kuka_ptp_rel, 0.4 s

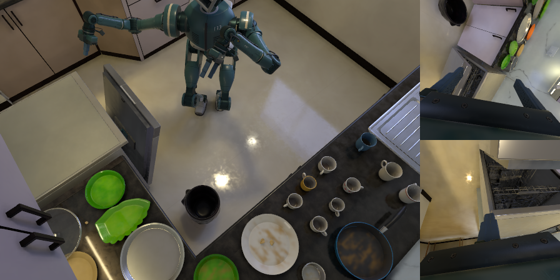R joints -29 56 79 94 62 -94 -9, 261 -717 901, 54 -28 -79, 46 89 1, 0. L joints 96 28 -49 106 70 -95 -42, 495 59 1123, 68 -37 -64, 61 -21 77, 110. Torso joints 243. Base. Camera 1318 198 2158, -43 -6 -90, -15 99 0

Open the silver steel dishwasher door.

R: GRIP(0.1)
SET_base({forward 71.7, left 67.5, turn_left -2.54})
